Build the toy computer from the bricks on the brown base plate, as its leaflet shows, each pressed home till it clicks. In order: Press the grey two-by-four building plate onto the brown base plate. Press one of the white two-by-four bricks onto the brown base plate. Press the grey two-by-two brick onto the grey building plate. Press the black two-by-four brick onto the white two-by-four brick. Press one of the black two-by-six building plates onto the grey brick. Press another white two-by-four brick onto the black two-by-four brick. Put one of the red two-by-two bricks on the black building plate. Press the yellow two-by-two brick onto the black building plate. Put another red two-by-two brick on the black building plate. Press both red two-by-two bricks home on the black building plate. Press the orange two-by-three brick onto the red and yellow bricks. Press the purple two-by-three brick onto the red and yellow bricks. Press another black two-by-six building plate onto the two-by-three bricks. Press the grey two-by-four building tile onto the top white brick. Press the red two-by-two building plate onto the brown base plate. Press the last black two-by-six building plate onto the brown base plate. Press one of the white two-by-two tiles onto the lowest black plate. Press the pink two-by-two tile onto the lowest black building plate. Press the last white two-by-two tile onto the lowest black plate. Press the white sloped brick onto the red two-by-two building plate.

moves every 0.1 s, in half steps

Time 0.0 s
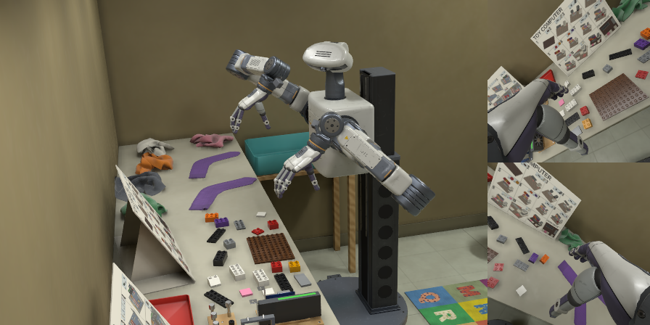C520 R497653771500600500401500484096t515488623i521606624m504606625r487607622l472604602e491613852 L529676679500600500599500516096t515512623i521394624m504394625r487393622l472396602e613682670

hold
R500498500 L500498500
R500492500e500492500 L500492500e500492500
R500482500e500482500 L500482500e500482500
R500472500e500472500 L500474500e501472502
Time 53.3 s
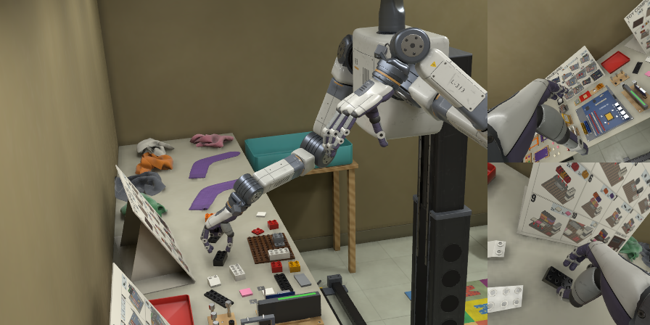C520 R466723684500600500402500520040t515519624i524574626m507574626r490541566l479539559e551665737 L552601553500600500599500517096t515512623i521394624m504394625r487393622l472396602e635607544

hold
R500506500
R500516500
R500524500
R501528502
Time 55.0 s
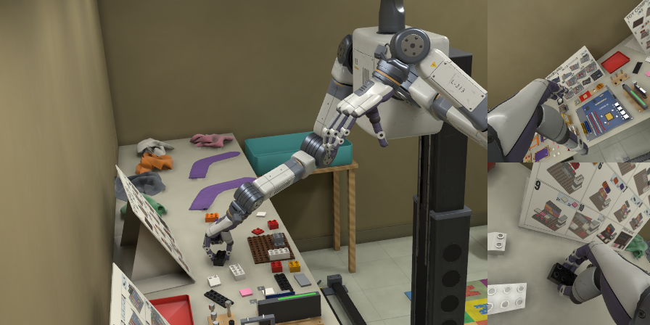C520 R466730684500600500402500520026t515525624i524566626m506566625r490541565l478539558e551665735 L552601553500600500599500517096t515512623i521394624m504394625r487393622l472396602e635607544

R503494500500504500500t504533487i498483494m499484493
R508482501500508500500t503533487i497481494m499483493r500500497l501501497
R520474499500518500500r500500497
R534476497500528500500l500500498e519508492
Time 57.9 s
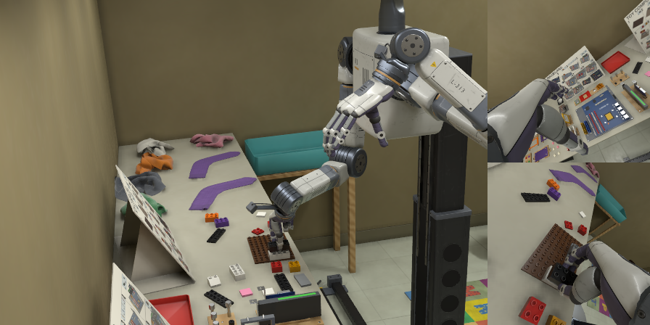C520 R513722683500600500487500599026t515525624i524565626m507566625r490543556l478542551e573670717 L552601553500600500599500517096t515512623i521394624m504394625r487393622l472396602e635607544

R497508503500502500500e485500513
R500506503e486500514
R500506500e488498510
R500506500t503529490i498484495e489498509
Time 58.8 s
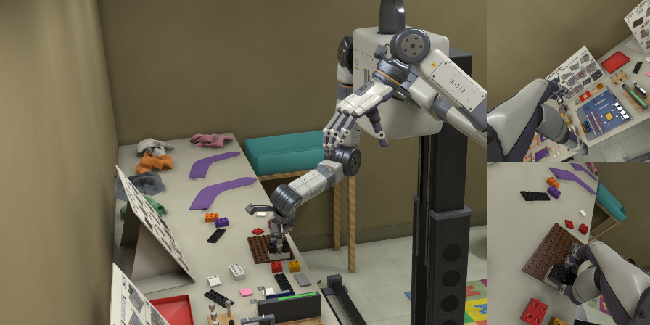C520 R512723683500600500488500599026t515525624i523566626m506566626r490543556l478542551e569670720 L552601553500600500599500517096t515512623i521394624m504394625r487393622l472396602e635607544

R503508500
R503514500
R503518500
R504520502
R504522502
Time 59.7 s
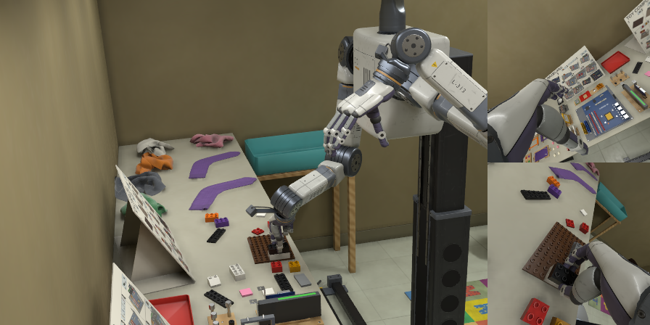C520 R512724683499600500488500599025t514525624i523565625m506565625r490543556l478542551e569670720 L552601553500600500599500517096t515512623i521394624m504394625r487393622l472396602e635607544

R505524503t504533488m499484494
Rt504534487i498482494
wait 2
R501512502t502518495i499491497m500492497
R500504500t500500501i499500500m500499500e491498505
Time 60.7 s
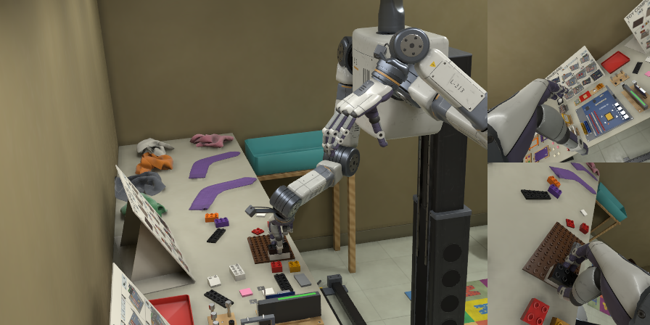C520 R512724683500600500488500599035t514520624i524570625m506570625r490543556l478542551e569670720 L551601553500600500599500517096t515512623i521394624m504394625r487393622l472396602e635607544

R495464507500488500500t500498500i500505500m500505500r500498506l500499504e525502495
R486462514500476500500i500501500r500499504l500499503e513504518
R474468522500468500500t501501501l500501504
R468478530500466500500r500500502l501499504
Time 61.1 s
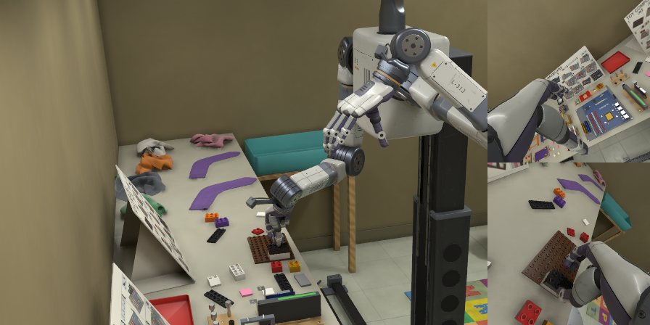C520 R510717685501600500475500597042t514518624i524575625m506575625r490540561l478540555e571671722 L552601553500600500599500517096t515512623i521394624m504394625r487393622l472396602e635607544

R461488535500468500500r500500502l501499504
R461496535500470500500t500501500r500500502
R460500533498476501500r500500502
R463500531500482503500r500500502
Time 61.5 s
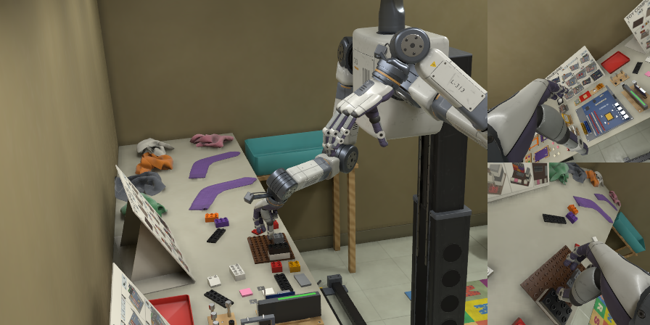C520 R502715692501600500456501590041t515519625i524575625m506575625r490540564l479539559e568670732 L552601553500600500599500517096t515512623i521394624m504394625r487393622l472396602e635607544

R476500521501490502500r500500502
hold
R498502501
R500502500500500500500
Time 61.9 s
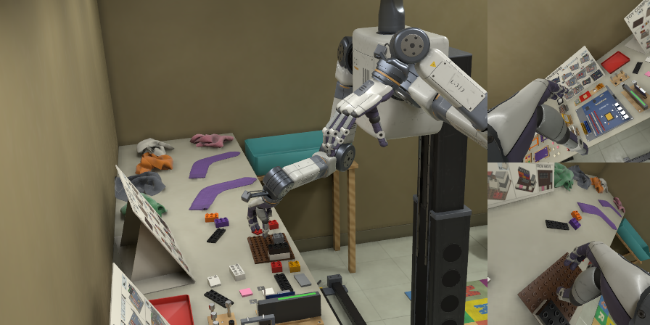C520 R499715695500600500452500587041t515519625i524575625m506575625r490540566l479539559e566670735 L552601553500600500599500517096t515512623i521394624m504394625r487393622l472396602e635607544

hold
Rt500499500i500501500m500499500
Rt500493501i498509502m499490496
Rt500482501i496520501m499475480
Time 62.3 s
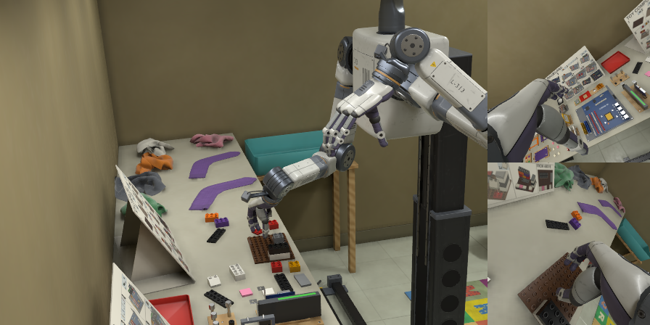C520 R499716695500600500451500587045t515515625i523581627m506568622r490540566l479539559e566670735 L552601553500600500599500517096t515512623i521394624m504394625r487393622l472396602e635607544

Rt500476500i494522500m500470460
Rt500477497i494521496m500480460
Rt500486497i496512497m500494473
Ri497505498m501499490
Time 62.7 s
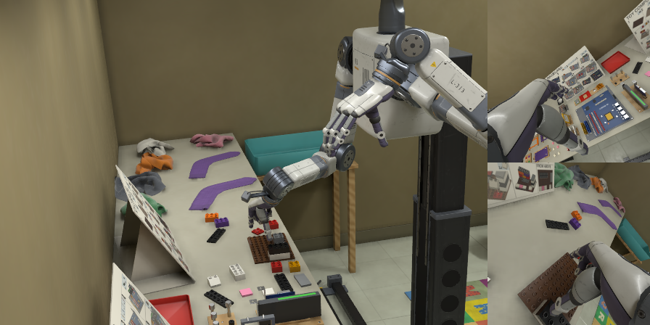C520 R499716695500600500452500587069t515489623i516604624m505543578r490540566l479539559e566670735 L552601553500600500599500517096t515512623i521394624m504394625r487393622l472396602e635607544

Rm501500495
Rm501500497
R495502507500496500500t500515501i500489501
R483506517500488500500t500517499i500489502
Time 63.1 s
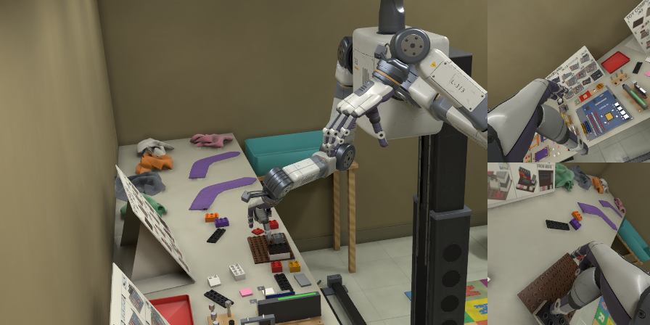C520 R498716695500600500450500587059t515496624i515598625m506543574r490540566l479539559e566670735 L552601553500600500599500517096t515512623i521394624m504394625r487393622l472396602e635607544

R465512532500478500500t500515497i500487499
R446516548500470500500t500510490i500487490
R434520558500466500500t501511485i500487486e471482568
R429522562500464500500t501510487i501489485e468478571
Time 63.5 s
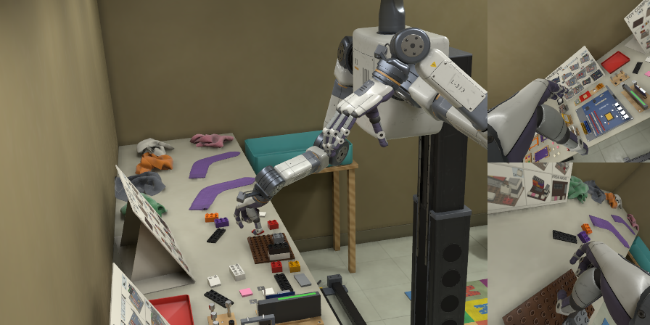C520 R488719705500600500434500575033t516514612i515580614m507543574r490540566l479539559e563668745 L552601553500600500599500517096t515512623i521394624m504394625r487393622l472396602e635607544

R431522564498464501500t500503497i500499499e470474567
R432522562497466500500t500507498i501493499m500500498r500500498l500500498e473474562
R429522565498466501500t501504497i500500499m500501500r499500500l501500500
R428522563500466500500t501511495i501492495m500500498r500500499l500500499
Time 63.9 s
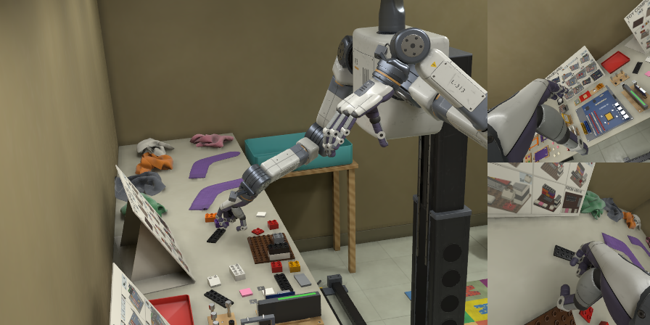C520 R474724717500600500418500557024t516521607i516576610m507544573r490540565l479539559e557663757 L552601553500600500599500517096t515512623i521394624m504394625r487393622l472396602e635607544

R431522561500464500500t501515494i502488494m500500497r500500497l500501498
R437522556500466500500t501516495i502485495l501500497
R449520548498472501500t499492502i499505500m500500502r500500502l500500502
R465518532498478501500r500500502l500500502
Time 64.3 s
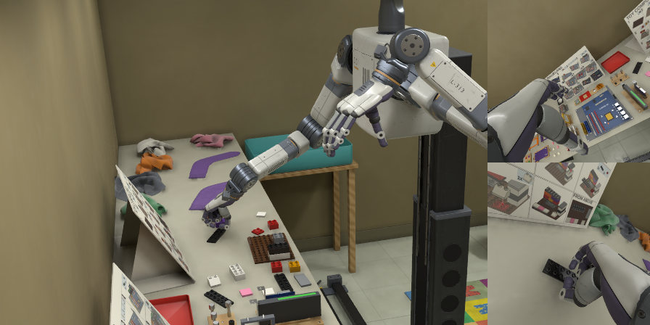C520 R463728727501600500408501539012t517528605i517568607m507543572r490540564l479539558e551658764 L552601553500600500599500517096t515512623i521394624m504394625r487393622l472396602e635607544

R481512518498486501500t499486503r500500502l500500502
R492508506501492502500r500500501
R498502501i500501500
Rl500500501
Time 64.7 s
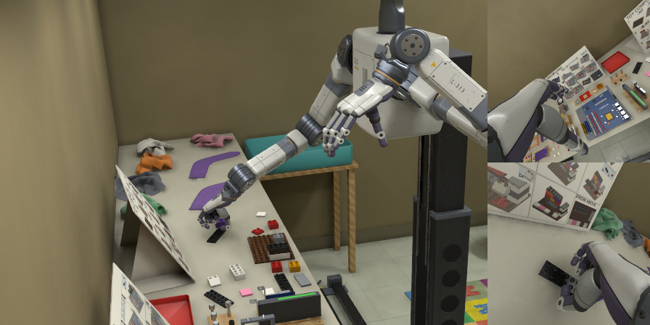C520 R461729729500600500406500534025t516519606i516575608m507543574r490540566l479539559e550657766 L552601553500600500599500517096t515512623i521394624m504394625r487393622l472396602e635607544

hold
R500502500
R500510500
R500520500
R502524499
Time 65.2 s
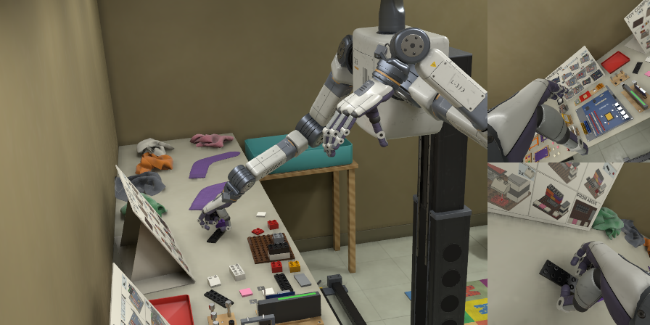C520 R461731729500600500406500534025t516519606i516575608m507543574r490540566l478539560e550657765 L552601553500600500599500517096t515512623i521394624m504394625r487393622l472396602e635607544

R500524500
R500522500
R500518500
R500510500
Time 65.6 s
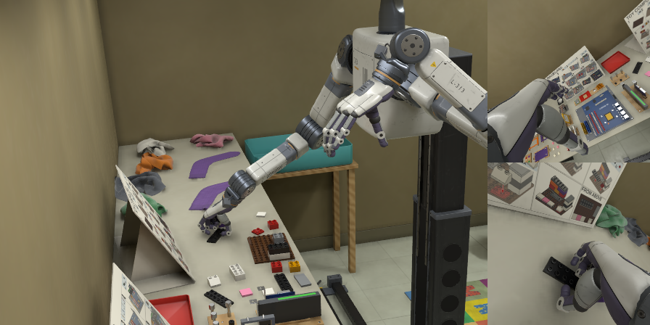C520 R461735729500600500406500534025t516519606i516575608m507543574r490540566l478539560e550658763 L552601553500600500599500517096t515512623i521394624m504394625r487393622l472396602e635607544

hold
hold
hold
Rt501504500i501495500
hold
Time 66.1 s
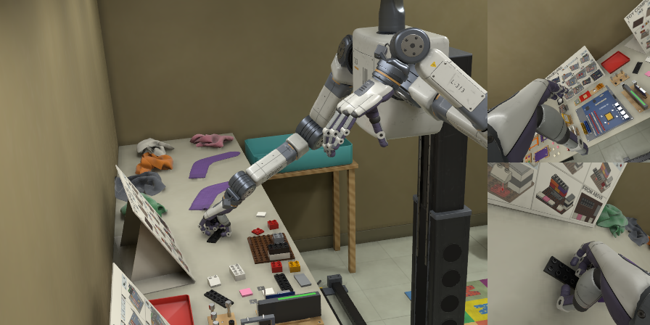C520 R461736729500600500406500534022t516521606i517573608m507543574r490540566l478539560e550658762 L552601553500600500599500517096t515512623i521394624m504394625r487393622l472396602e635607544

Rt501504500i501495500
Ri500495500
Rt500501500i500495500
Rt500502500i500495500
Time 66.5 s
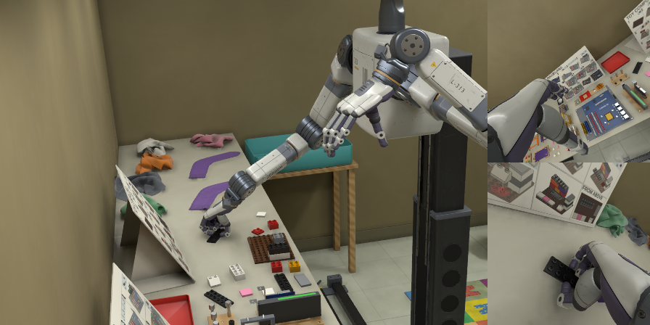C520 R461736729500600500406500534016t517524606i517567608m507543574r490540566l478539560e550658762 L552601553500600500599500517096t515512623i521394624m504394625r487393622l472396602e635607544

Ri500499500
Rt500502499i501497498l501500499
Rt500503499m500500498r500501498l501500498
Rt500504499i501494498m500500497r500500497l501500497
Rm500500497r500500497
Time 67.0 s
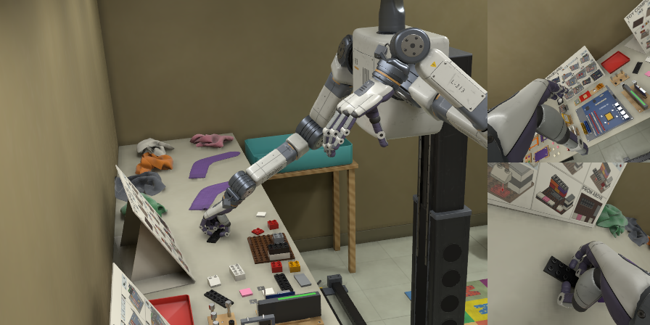C520 R461736729500600500406500534015t517525607i518567608m507544571r490540564l479539557e550658763 L552601553500600500599500517096t515512623i521394624m504394625r487393622l472396602e635607544

Rt500505498i501493498m500500497r500500497l500500497
Ri501492497m500500497r500500497
Rt500506498m500500497l500501498
R502494499t500507497i501491496m500500497r500501498l500501498
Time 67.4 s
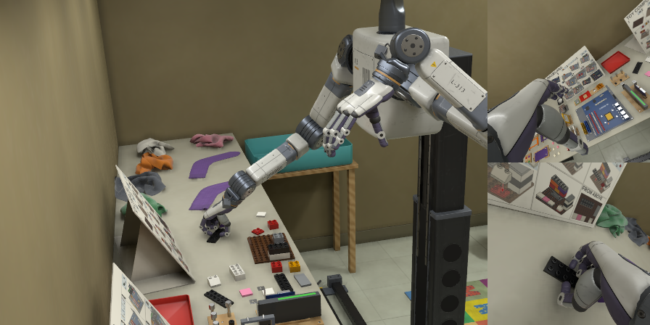C520 R461735729500600500406500534015t517525607i517567608m507544568r490540561l479540555e550658763 L552601553500600500599500517096t515512623i521394624m504394625r487393622l472396602e635607544

R502482499499498498500
R513468494499492498500t501508496i502490496m500501498r500501498l500501498e504488530
R534456487500484500500
R562458477500478500500t500509496i502489495m500501498r500501498l500501498
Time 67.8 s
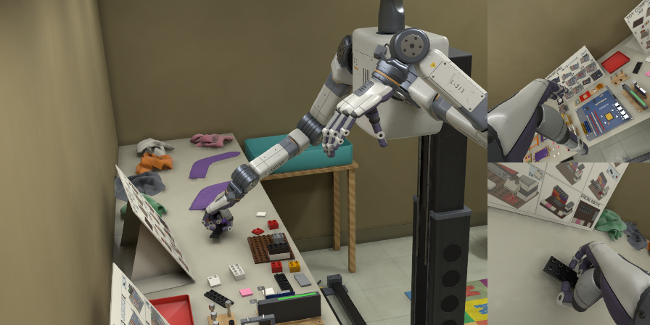C520 R465729727500600500404500528016t518525607i518567608m507545565r490541558l478541553e552656768 L551601553500600500599500517096t515512623i521394624m504394625r487393622l472396602e635607544

R584468466500476500500
R599480459500476500500
R603486458500476500500m500500498r499501498
R603486458499476498500e545490535
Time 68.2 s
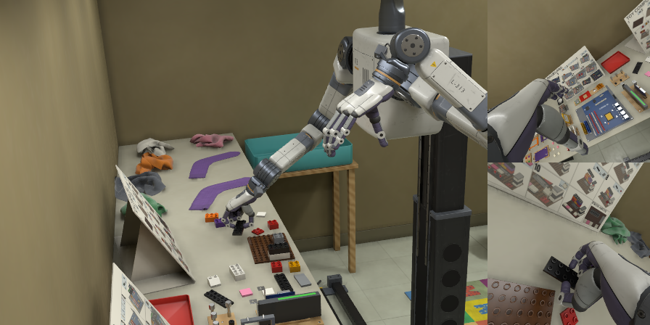C520 R484725719500600500401500512016t518525607i517567608m507545563r490542556l478542551e562655776 L552601553500600500599500517096t515512623i521394624m504394625r487393622l472396602e635607544

R603486458499476498500e543488532
R603486458500476500500e540488526
R605486457500476500500
R594492460500478500500
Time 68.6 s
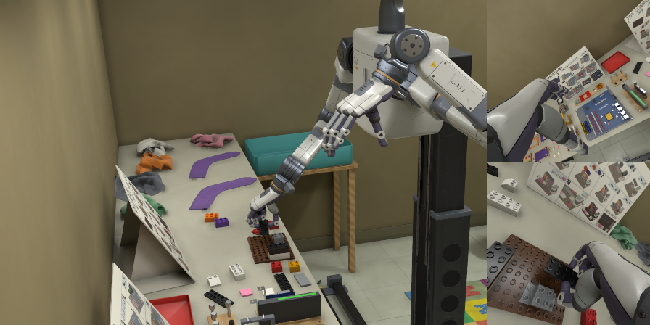C520 R504722711500600500400500496016t518525607i517567608m507545563r489543556l478542551e570653781 L552601553500600500599500517096t515512623i521394624m504394625r487393622l472396602e635607544

R577504467499480498500
R550514479499484498500
R525520489
R509518498
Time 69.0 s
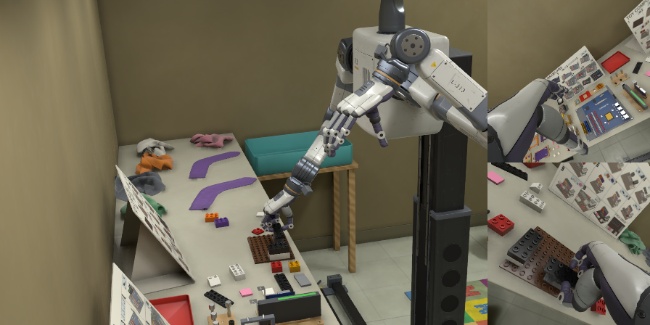C520 R513724707501600500401500487016t518525607i517567608m507545563r489543556l478542551e575653782 L552601553500600500599500517096t515512623i521394624m504394625r487393622l472396602e635607544

hold
hold
hold
R498504501
R498508501500498500500
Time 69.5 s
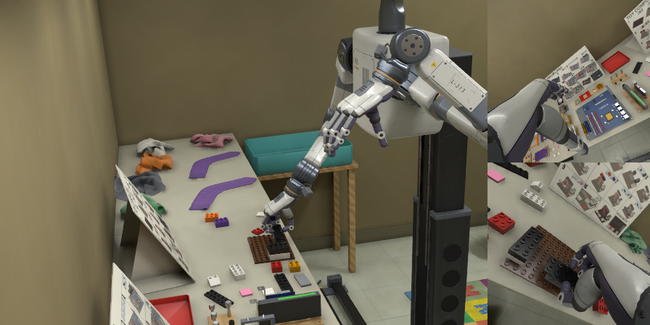C520 R513726707501600500401501487016t518525607i517567608m507545563r489543556l478542551e575653782 L552601553500600500599500517096t515512623i521394624m504394625r487393622l472396602e635607544

R498510501
R498508501
R500506500
R500504500
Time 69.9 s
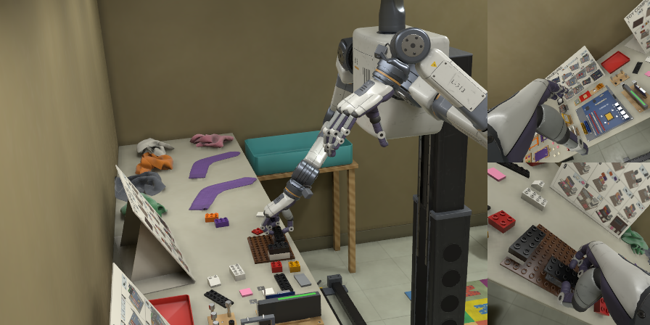C520 R513726707500600499401500486016t517525607i517567608m507545563r489543556l478542551e575653782 L552601553500600500599500517096t515512623i521394624m504394625r487393622l472396602e635607544

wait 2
R500506500
R500510500
R501514502
R501514502
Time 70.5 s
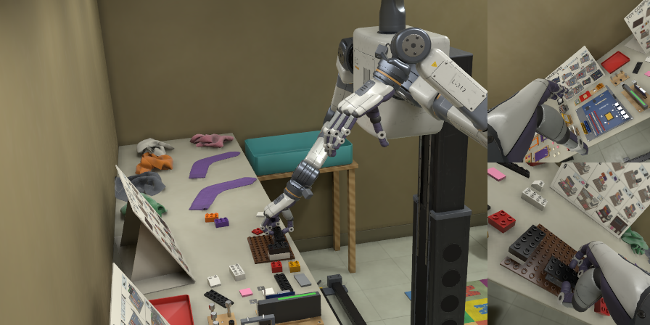C520 R513727707500600499401500486016t517525607i517567608m507545563r489543556l478542551e575653782 L552601553500600500599500517096t515512623i521394624m504394625r487393622l472396602e635607544

R501514502
R501514502
R501514502
hold
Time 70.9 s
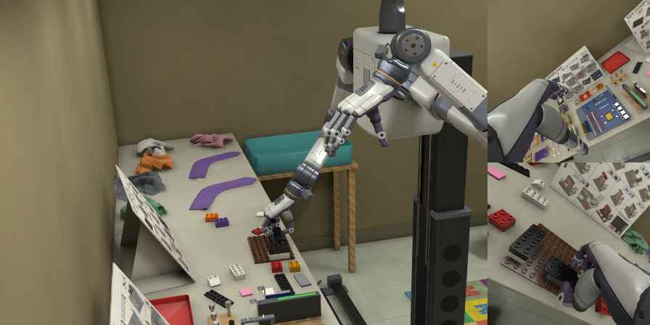C520 R513728707500600499401500486016t517525606i517567607m507545563r489543556l478542551e576654781 L552601553500600500599500517096t515512623i521394624m504394625r487393622l472396602e635607544

R501516502
hold
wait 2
R501508502t500505499i501494499
R500502500t500500501i500499500
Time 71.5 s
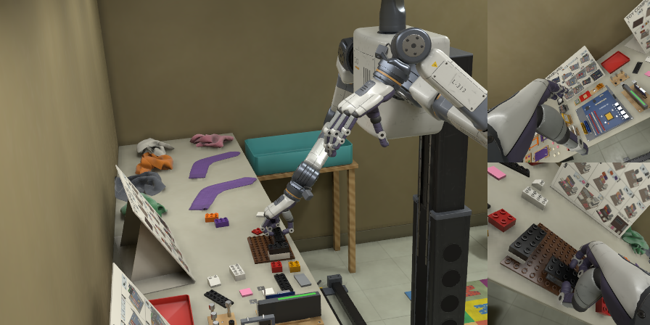C520 R513728707500600499401500486016t517525606i517567607m507545563r489543556l478542551e576654781 L552601553500600500599500517096t515512623i521394624m504394625r487393622l472396602e635607544

R500500500t500498500i500502500
R500498500t499495500i499504500
R499490498t498493501i499508500m500499503r500499502l500500502
R495478494500498500500t499496500i499506500m500499507r501497503l500499504
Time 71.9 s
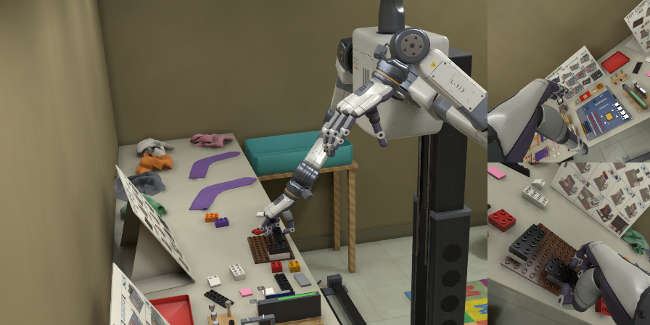C520 R513727707501600499401501486023t516520607i517571607m507544563r490542556l478542552e575654781 L552601553500600500599500517096t515512623i521394624m504394625r487393622l472396602e635607544

R485470482501494502500m500498507r500498506l500499503
R475468467501492502500m500500506r500499504l501498505
R467472455500492500500m500500505
R466474450500494500500r500500502l500500502
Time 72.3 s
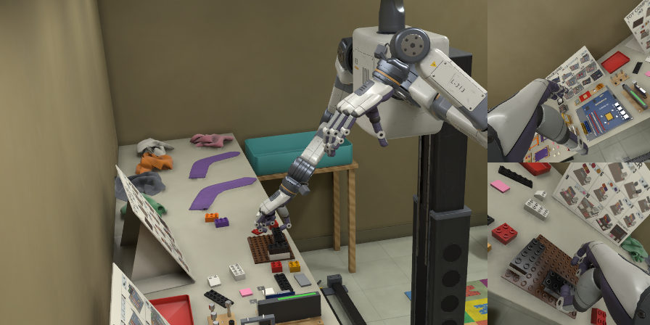C520 R509721702500600500402500482025t516519607i516575607m507543572r490540562l478539557e571655779 L552601553500600500599500517096t515512623i521394624m504394625r487393622l472396602e635607544

R466476450500494500500r500500502l500500502
R469478453m500500501r500500502
R478486471r500500502
Rr500500502l501500501
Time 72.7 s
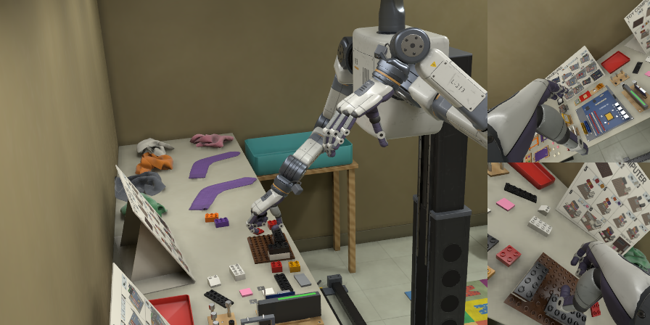C520 R503717693500600500402500479025t516519607i516575607m507543574r490540564l478539559e566658772 L552601553500600500599500517096t515512623i521394624m504394625r487393622l472396602e635607544

R499500498
R500500500
hold
Rt500500501i500501502m500500501
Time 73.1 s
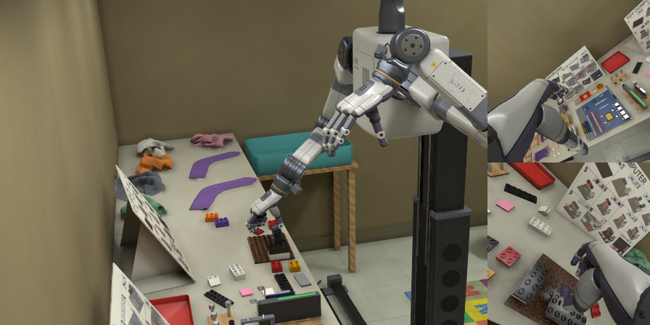C520 R503717693500600500402500479025t516519607i516575607m507543574r490540566l479539560e566658772 L552601553500600500599500517096t515512623i521394624m504394625r487393622l472396602e635607544

Rt501496508i500507511m499501512
Rt501486516i503519517m498510532
Rt500476515i503526513m499539546
Rt497475508i505521505m501559537
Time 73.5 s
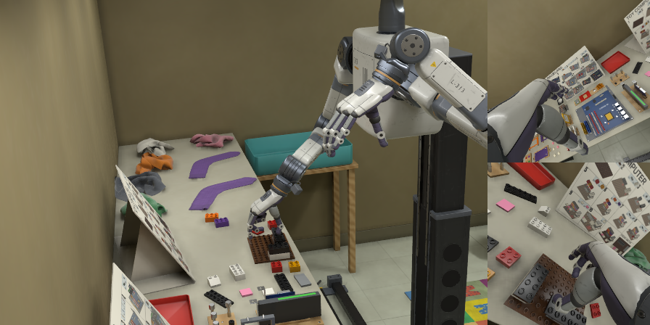C520 R503717693500600500402500479068t517500624i519600625m504566617r490540566l479539560e566658772 L552601553500600500599500517096t515512623i521394624m504394625r487393622l472396602e635607544

Rt499483501i506510500m502544517
Rt499493499m501525502
Rt500497499m500511499
hold
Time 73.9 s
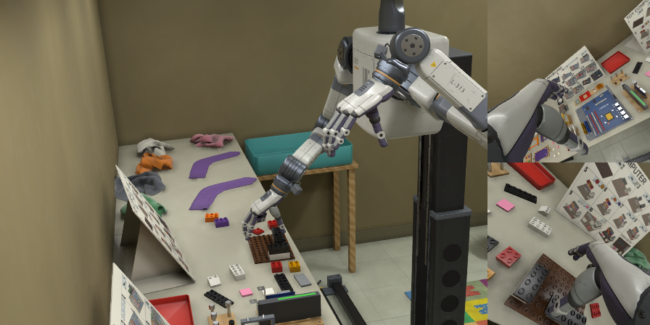C520 R503717693500600500402500479096t515488623i524606624m506604625r490540566l479539560e566658772 L552601553500600500599500517096t515512623i521394624m504394625r487393622l472396602e635607544

R499500498t500510501i500495501m500493500
R488500486500498500500t500517501i500488501m500487500
R477502470500496500500t500516501i500487500m500488500
R463502450500494500500t500513500i500489500m500488500e461514457
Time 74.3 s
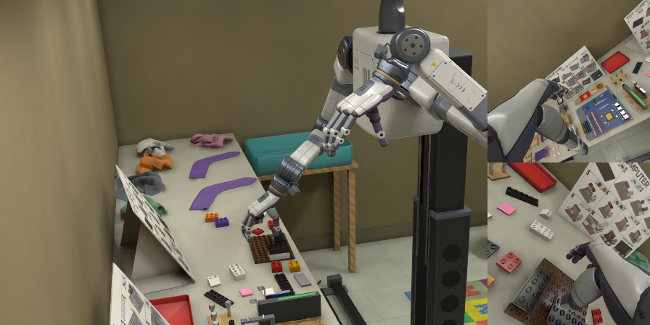C520 R500717690500600500403500478073t515504624i524592625m506592625r490540566l479539560e564659770 L552601553500600500599500517096t515512623i521394624m504394625r487393622l472396602e635607544

R454504436500494500500t500514500i500489500m500488500e452516443
R448502429500494500500t500514500i500488500m500488500e449514433
R448502426500494500500t500506500i500489500m500488500
R448504429500494500500t500503500i500494500m500495500
